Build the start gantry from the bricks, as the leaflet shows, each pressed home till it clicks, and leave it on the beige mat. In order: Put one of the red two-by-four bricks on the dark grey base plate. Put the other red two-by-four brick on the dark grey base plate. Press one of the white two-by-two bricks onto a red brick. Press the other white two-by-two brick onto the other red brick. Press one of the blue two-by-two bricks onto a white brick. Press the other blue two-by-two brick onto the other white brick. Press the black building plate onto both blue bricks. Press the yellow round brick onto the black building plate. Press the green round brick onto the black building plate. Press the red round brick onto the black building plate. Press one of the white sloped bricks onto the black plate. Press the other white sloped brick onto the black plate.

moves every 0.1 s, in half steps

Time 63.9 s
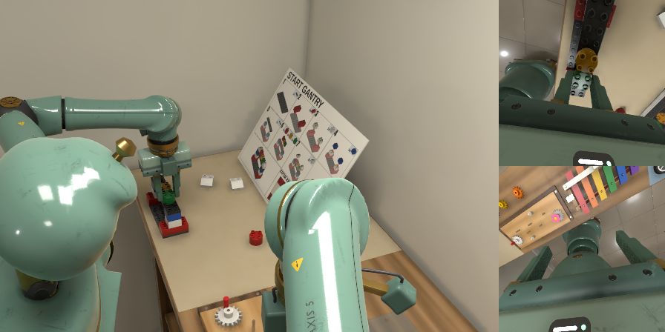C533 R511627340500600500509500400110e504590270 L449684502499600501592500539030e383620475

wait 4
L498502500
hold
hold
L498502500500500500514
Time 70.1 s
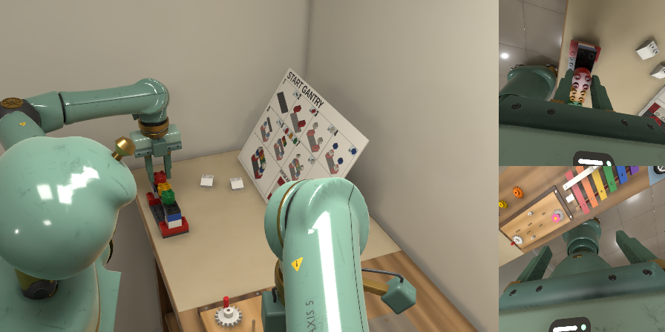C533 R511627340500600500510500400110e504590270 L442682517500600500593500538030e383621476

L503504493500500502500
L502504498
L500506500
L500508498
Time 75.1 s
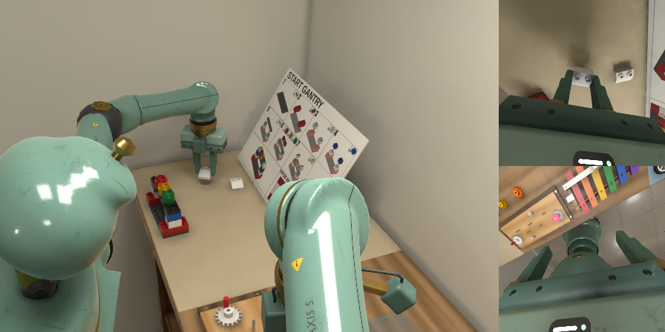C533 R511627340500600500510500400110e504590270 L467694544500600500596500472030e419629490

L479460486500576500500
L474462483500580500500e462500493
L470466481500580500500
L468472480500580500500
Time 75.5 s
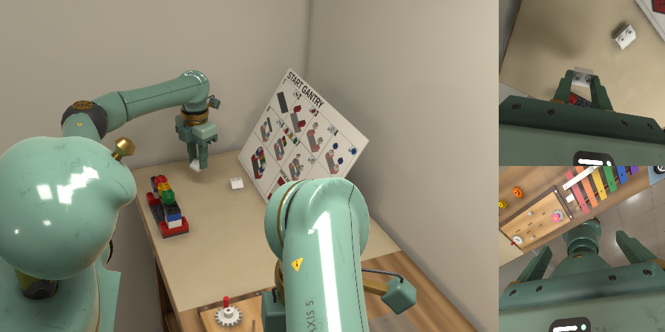C533 R511627340500600500510500400110e504590270 L463687541501600501571500429030e411629489

L465476478500580500500
L465478476500580500500
L463482475500582500500e456506484
L463484475500582500500e458510484
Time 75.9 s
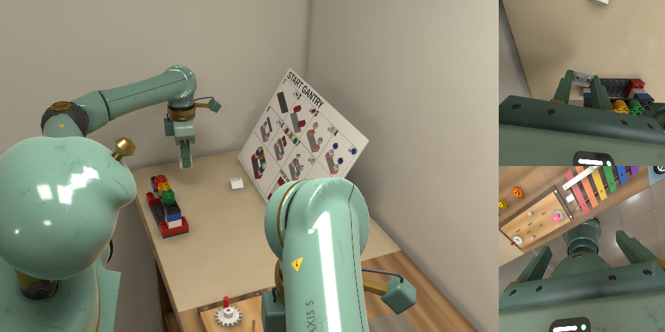C533 R511627340500600500509500400110e504590270 L455681536501600500511500401030e402628486

L463486475500582500500e458512482
L460488473500582502500e460512483
L458492473500580502500e459514479
L459496475500580500500e464518480
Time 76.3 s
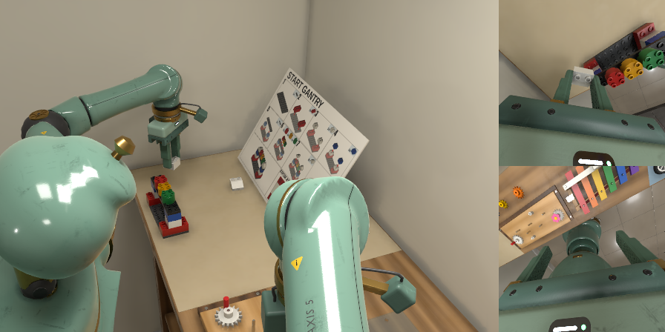C533 R511627340500600500510500400110e504590270 L447679530500600500453500412030e393631482

L463498475500580500500e466522480
L465502476500576500500e470524481
L470508479500566502500e479524486
L484514489500546500500
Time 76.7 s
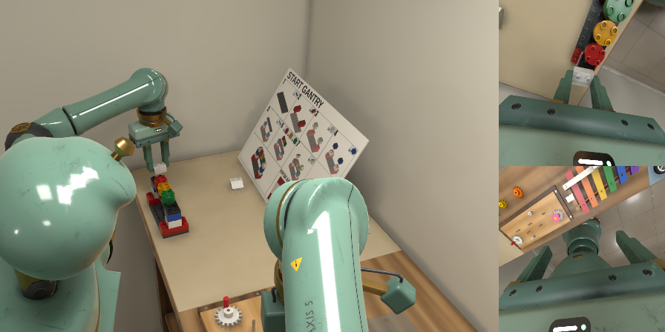C533 R511627340500600500510500400110e504590270 L439680525500600500413500450030e386636478

L495514497500528500500
L498510500
hold
L500500498500500500500
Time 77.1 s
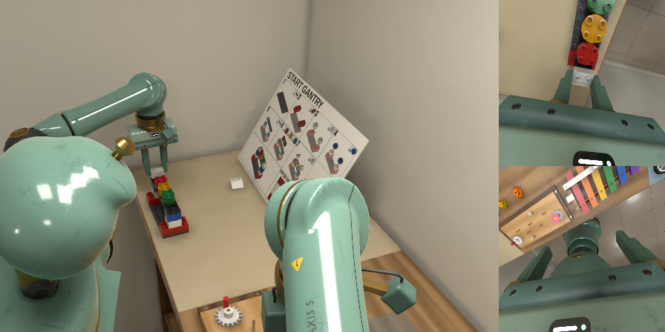C533 R511627340500600500510500400110e504590270 L439682525500600500408500461030e386638478

L500498498
hold
L503502493
L506506487498498502500
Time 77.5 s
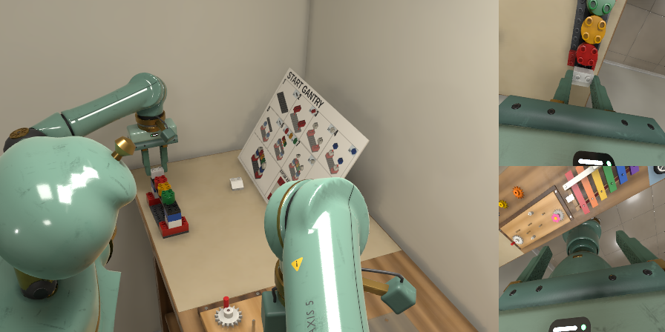C533 R511627340500600500510500400110e504590270 L439682524500600500408500461030e386638477

L504506489
L501504496
L500504500
L500508500
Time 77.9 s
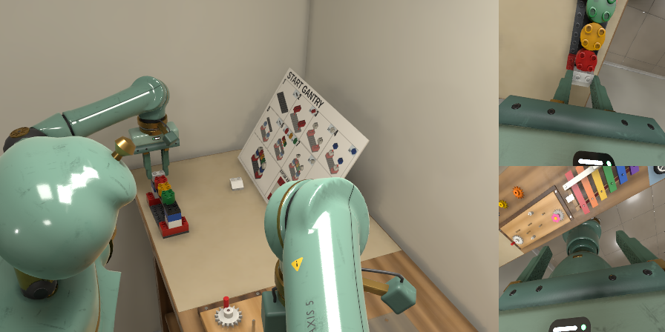C533 R511627340500600500510500400110e504590270 L440683523499600499408499461030e386638478

L500516500
L500524500
L500524500
hold
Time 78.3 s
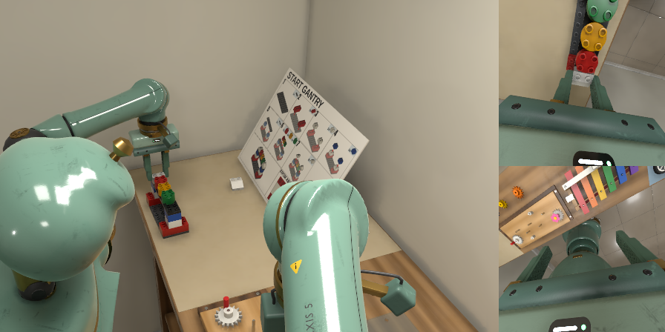C533 R511627339500600500510500400110e504590270 L440685523499600499408499461030e386638478

L500512500
L500504500e497508496
L500502500
hold
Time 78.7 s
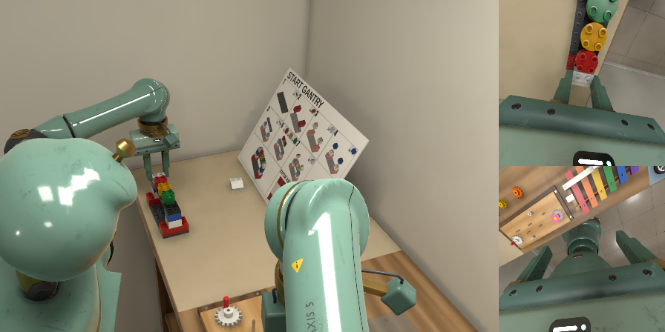C533 R511627340500600500509500400110e504590270 L440685523499600499408498461030e386639477

hold
hold
L500502500500500498513
hold
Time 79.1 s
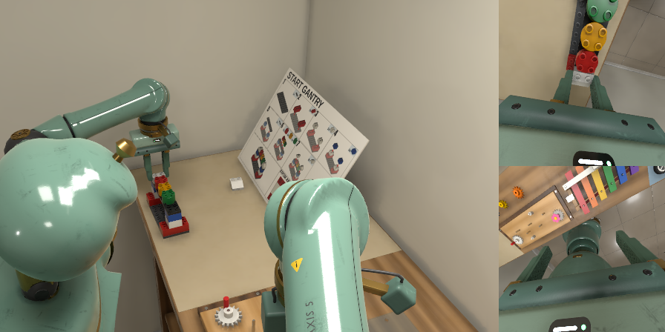C533 R511627340500600500509500400110e504590270 L440685523499600499408499461032e386639477

hold
L500498498500500500500
L500494498
L498476500
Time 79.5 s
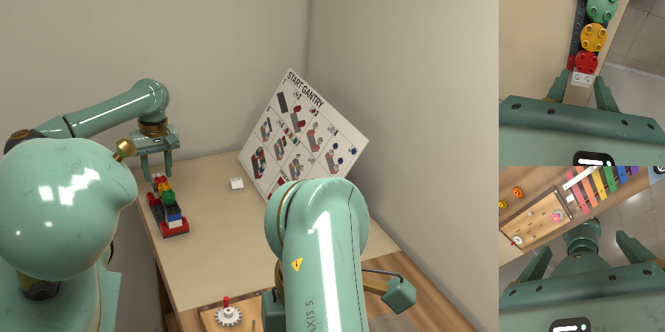C533 R511627340500600500510500400110e504590270 L440684523499600499408499461043e386639477

L505458503
L531446510500502500500
L559448521500504500500
L586472533500508500500e580484544
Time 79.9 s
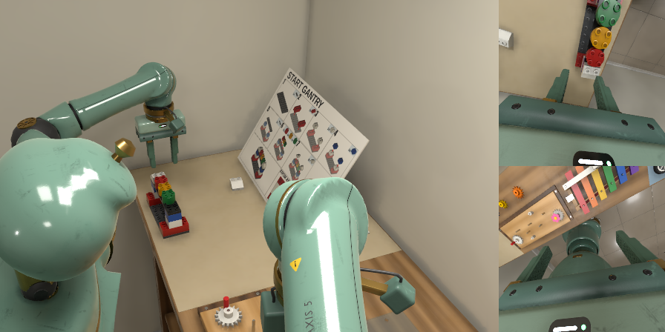C533 R511627340500600500510500400110e504590270 L446674525499600499408499462043e392633481

L599502538500508500500e594500543
L604524541502508500500
L602536542502508500500
L599544538502508498500
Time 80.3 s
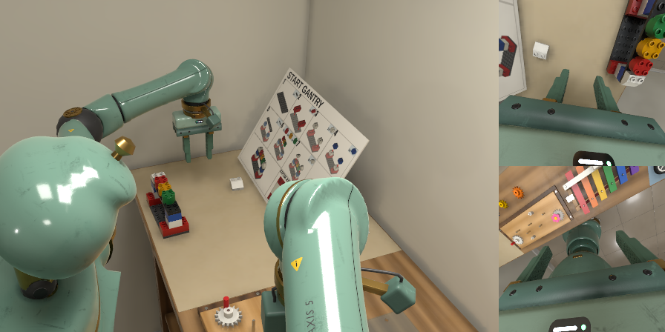C533 R511627340500600500510500400110e504590270 L467678534499600498405498468043e413632489

L595550537504508497500
L584556533504508499500
L569556530504508499500
L545550520
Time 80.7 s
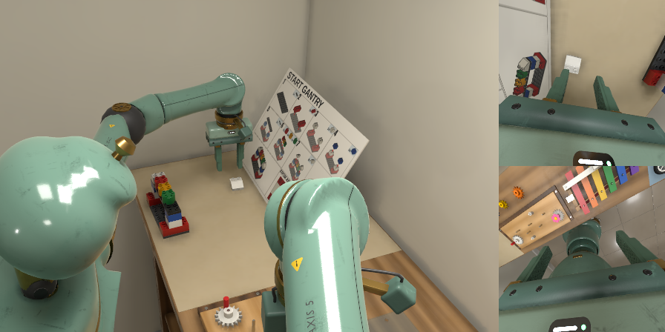C533 R511627340500600500510500400110e504590270 L485690540499600499404499473043e434631491

L520540510504504497500
L505522505
hold
hold
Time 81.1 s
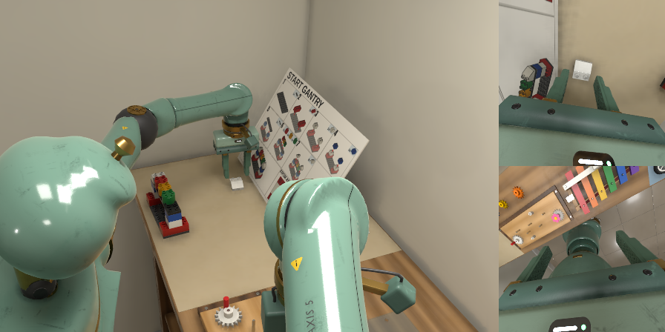C533 R511627340500600500510500400110e504590270 L488695542500600500403500475043e438632490

hold
hold
L499518496
L499536494
L499536496
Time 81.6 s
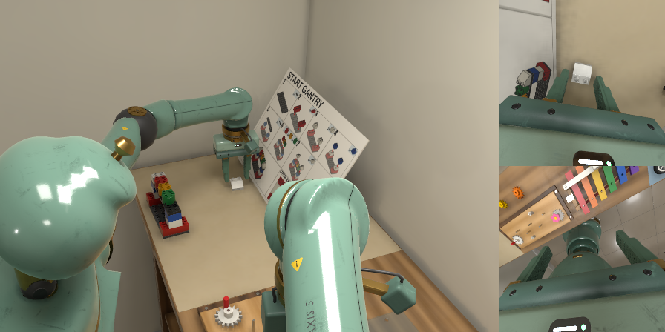C533 R511627340500600500510500400110e504590270 L488699541500600500403500475043e438633490

L500522498
L500510500
hold
hold
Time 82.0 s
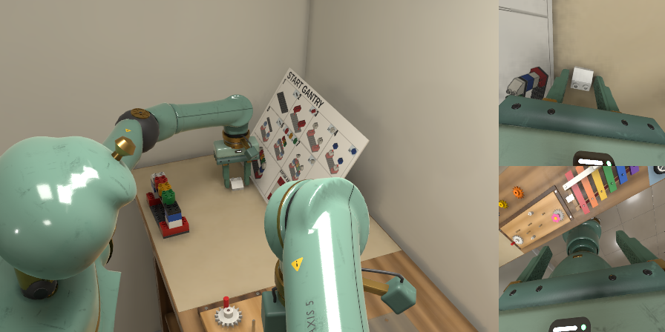C533 R511627340500600500510500400110e504590270 L488702541500600500403500475043e439633490

L498498498500500500460
L498498498500500500460
L500498500500500500460
hold
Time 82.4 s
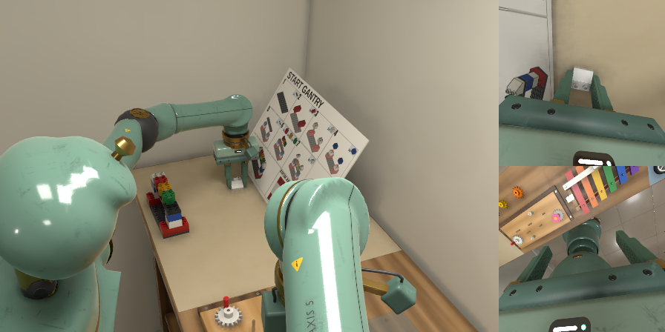C533 R511627340500600500510500400110e504590270 L488702541500600500403500475030e438633490

L500496500
L498478498
L495454495
L482430479500498500500
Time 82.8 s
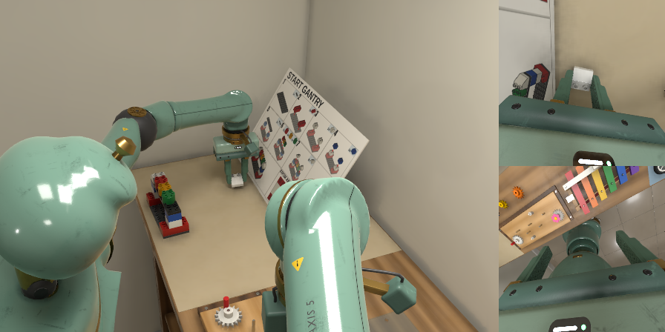C533 R511627340500600500510500400110e504590270 L488698541500600500403500475030e437632491

L470416461500496500500
L456420441498494500500
L448432429498494500500e413506494
L440444418498494502500e408514487
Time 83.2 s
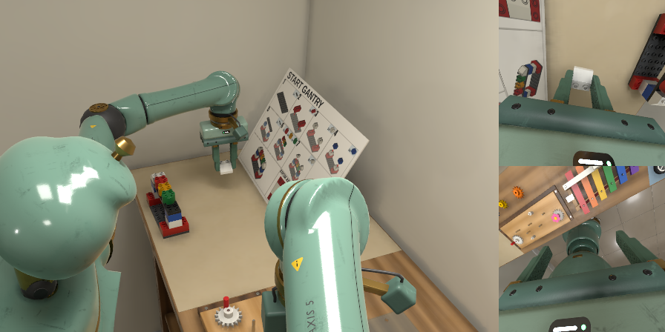C533 R511627340500600500509500400110e504590270 L480681530501600501404501471030e419631490

L437456414496494503500
L434466411496492501500
L432474409496492501500
L433484407496494503500
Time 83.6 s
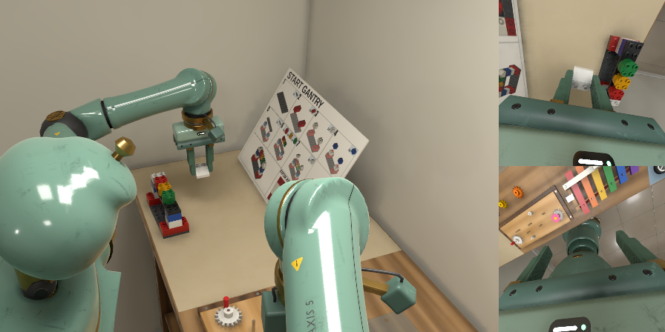C533 R511627340500600500510500400110e504590270 L466673512501600502406502466030e400633485

L434498409496494503500e426502463
L441518418496494501500e434512462
L452536432496494501500e444516464
L472544459e467520476
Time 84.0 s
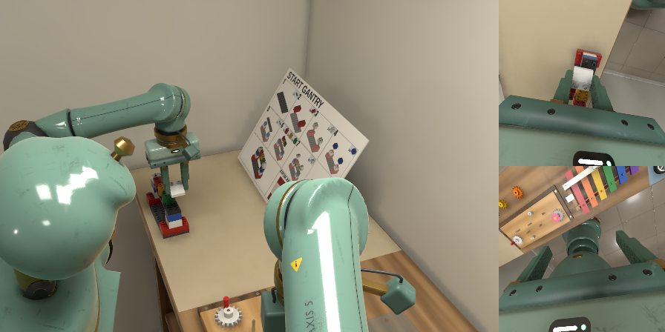C533 R511627340500600500510500400110e504590270 L454676495501600501408501462030e385635477

L488540482
L497524494
L498508498
hold
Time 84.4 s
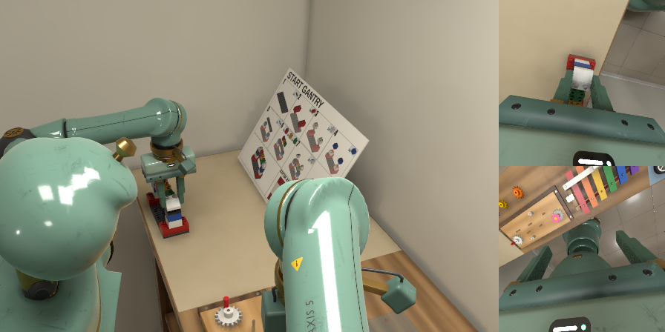C533 R511627340500600500510500400110e504590270 L453682492500600500408500462030e383637476

hold
L499504504
L500506508500500502500
L500506508
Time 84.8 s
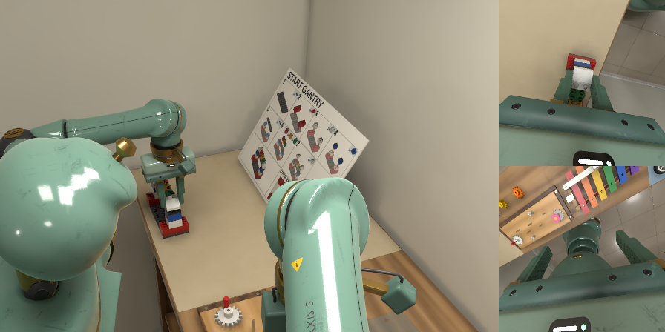C533 R511627340500600500510500400110e504590270 L453683493500600500408500461030e384637476

L499504504
L498504500
L500508498
L500518498
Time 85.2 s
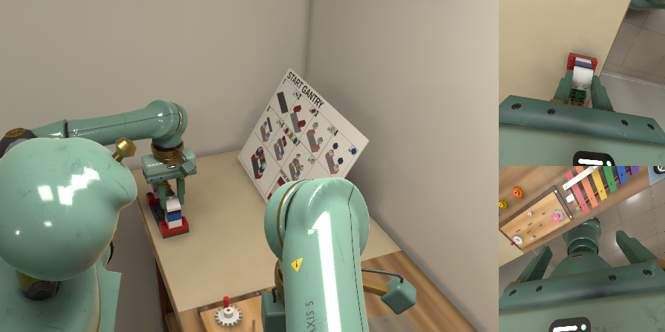C533 R511627340500600500510500400110e504590270 L452684494499600500408499462030e384638476

L500526500
L500524500
hold
L500514500
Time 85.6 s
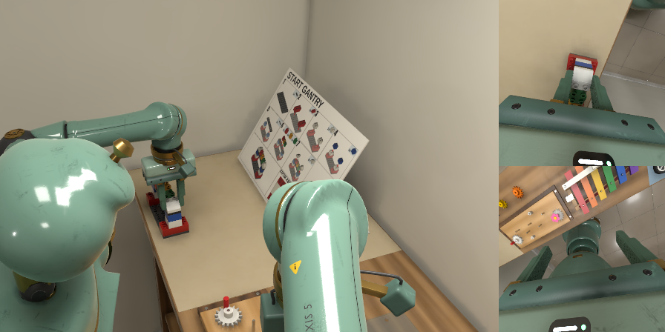C533 R511627340500600500510500400110e504590270 L452685494500600500408500462030e384638476

L500504500
L500502500
hold
hold
hold
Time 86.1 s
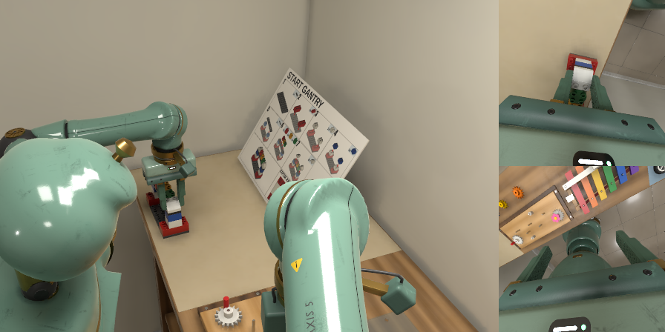C533 R511627340500600500509500400110e504590270 L453685494499600500408500461030e384638476

L500502498500500500512
Le498508498
L500502500
hold
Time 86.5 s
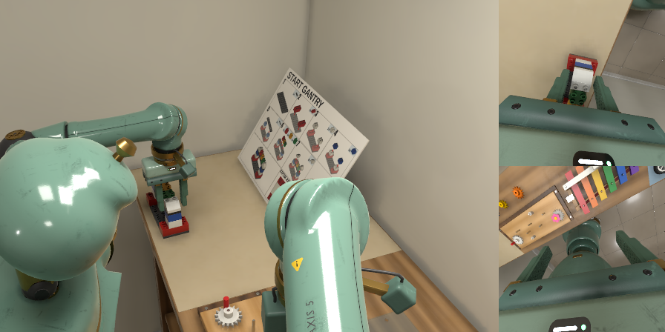C533 R511627340500600500510500400110e504590270 L453685494500600500408500461042e384639476

L500496500
L500476498
L497450496
L495422485e503462504
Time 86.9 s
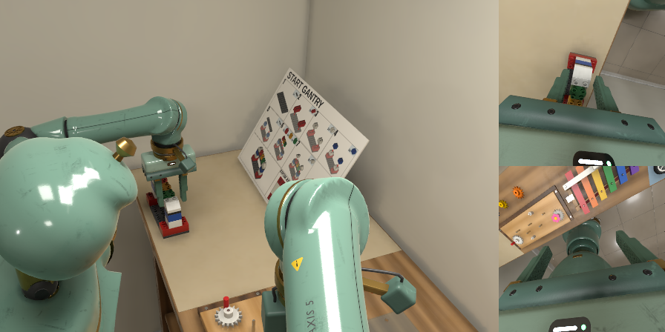C533 R511627340500600500510500400110e504590270 L453680494500600500408500461042e384636476

L494402471e498450500
L493406452e493444495
L491422441
L491450445
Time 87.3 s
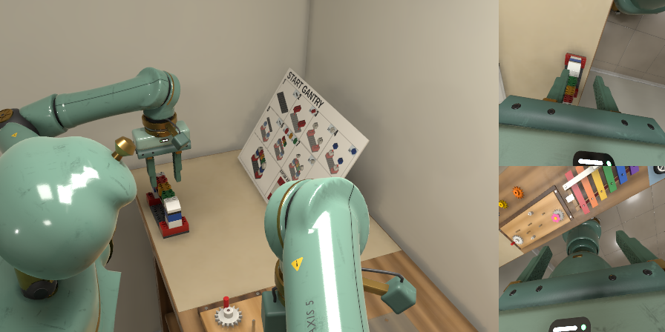C533 R511627340500600500510500400110e504590270 L451663486500600501408500461042e382625475

L492474457e487464484
L495490476e490476488
L498496490
L500498498498500498500
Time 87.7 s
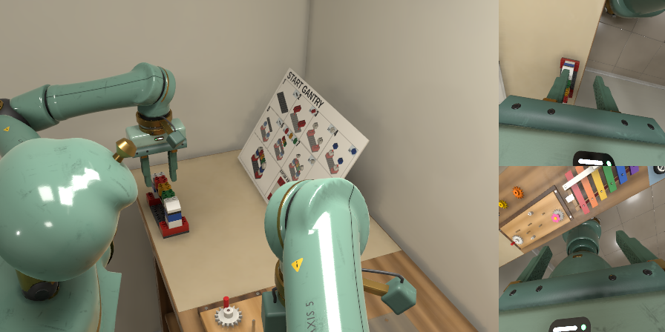C533 R511627340500600500509500400110e504590270 L450658479499600501408500461042e381620473

hold
hold
hold
hold
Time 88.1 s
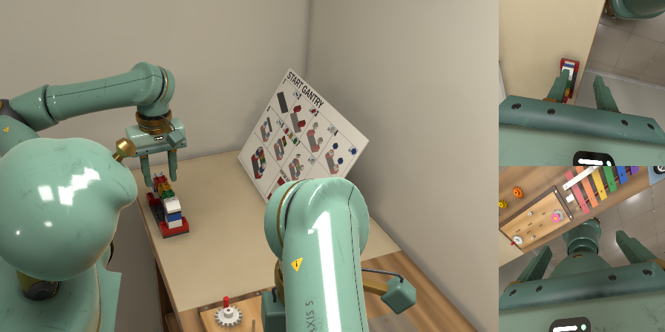C533 R511627340500600500510500400110e504590270 L450657479500600500408500461042e380620473

hold
hold
hold
hold
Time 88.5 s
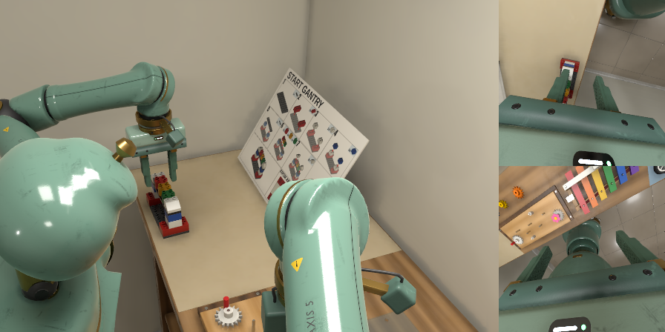C533 R511627340500600500510500400110e504590270 L450657479500600500408500461042e380620473

hold
hold
hold
hold
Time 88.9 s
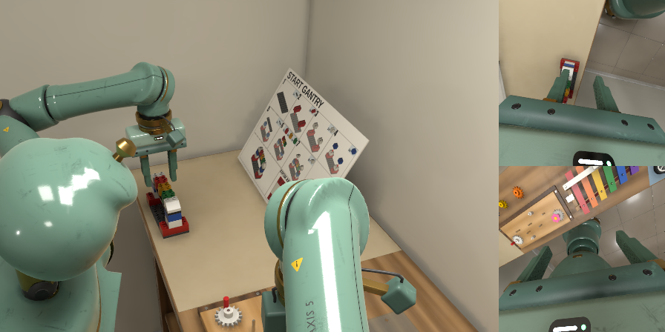C533 R511627340500600500510500400110e504590270 L450657479500600500408500461042e380620473

done
